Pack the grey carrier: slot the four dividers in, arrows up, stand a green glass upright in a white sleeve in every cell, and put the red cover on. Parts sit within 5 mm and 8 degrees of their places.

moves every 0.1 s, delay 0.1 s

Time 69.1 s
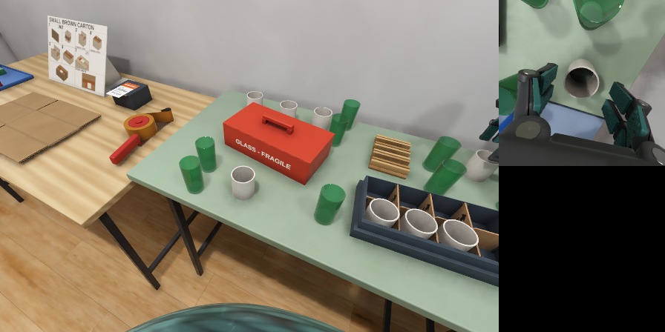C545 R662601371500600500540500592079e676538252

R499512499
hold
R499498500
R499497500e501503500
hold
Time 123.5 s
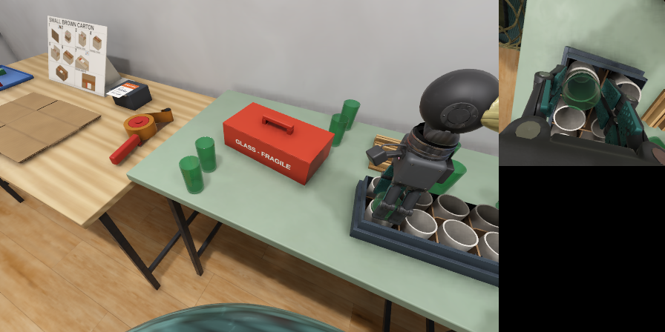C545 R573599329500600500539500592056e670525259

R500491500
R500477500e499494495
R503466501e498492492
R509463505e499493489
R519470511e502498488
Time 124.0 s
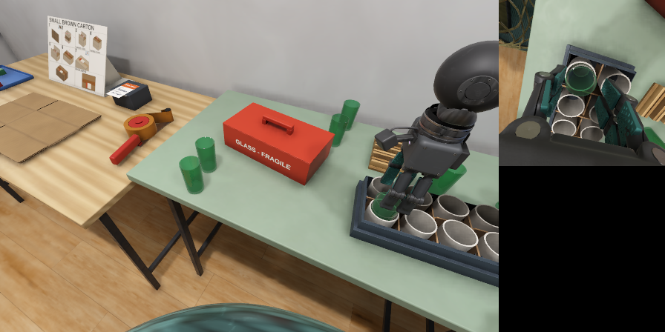C544 R576586330500600500539500592056e670522255

R529482515e506507488
R537494520500500499503
R541502522
R543506523500501499509
R544508524
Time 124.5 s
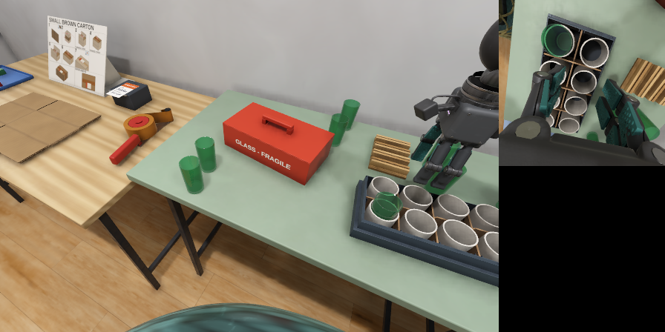C545 R596583341500600500540500592066e674528249

R544508524500500499503e507515495
R544508524e507516496
R541507522
R537507520
R529505516
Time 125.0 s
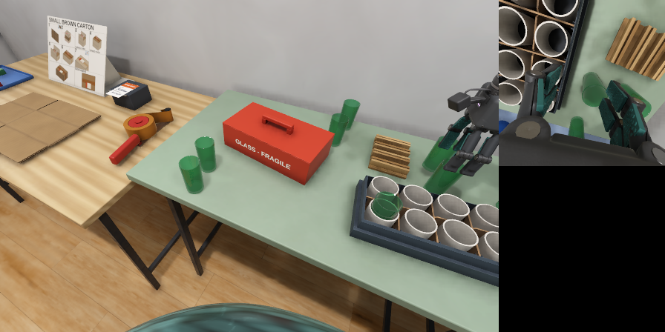C545 R619586353500600499540501592070e676534247

R520504511
R511502506
hold
hold
R499500500
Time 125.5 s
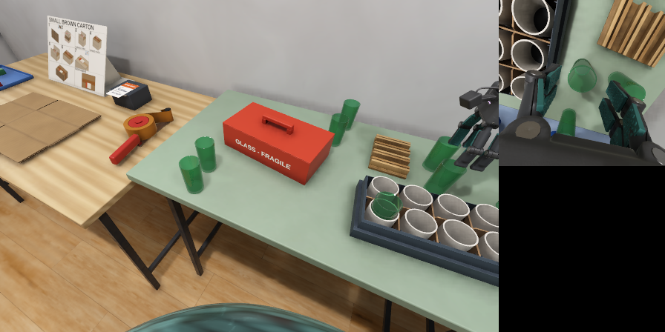C545 R625588356500600500540500592070e676535247

hold
R499506500
R498517500
R499525501
R500528501e504512501
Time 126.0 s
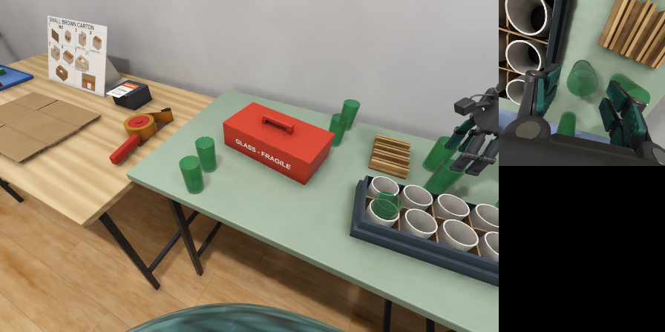C545 R625594356501600500540500592070e677536248

R499521500500500501477
hold
hold
R499497500
hold
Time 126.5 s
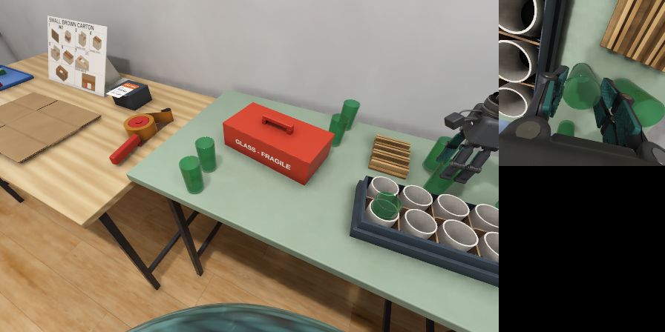C545 R625600356500600500540500592049e678539248

hold
hold
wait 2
R499483499
R498467499
R493457495
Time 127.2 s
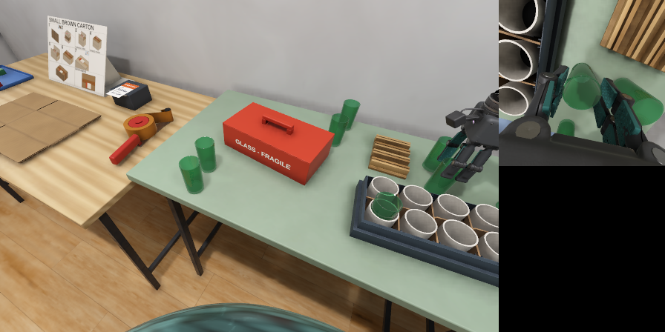C545 R624595356500600500540500592050e677537247

R487458489500500499500e497488495
R479467480
R472480472
R467488467
R463492465
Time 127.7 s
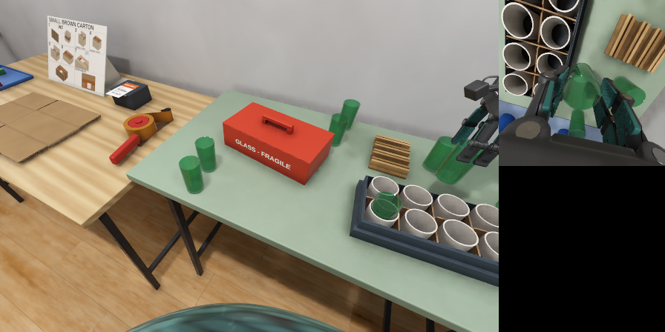C545 R614578346501600500540499592050e676531243

R462493464e500497492
R463493464e500498494
R466494467
R470495471
R477496479
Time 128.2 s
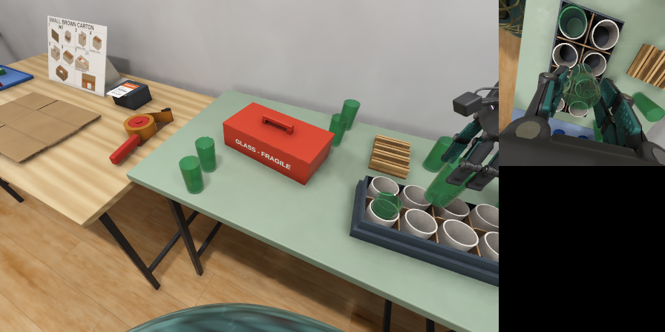C544 R595574327501600500540499592050e675528239

R485498486
R493499494
hold
hold
R499500500
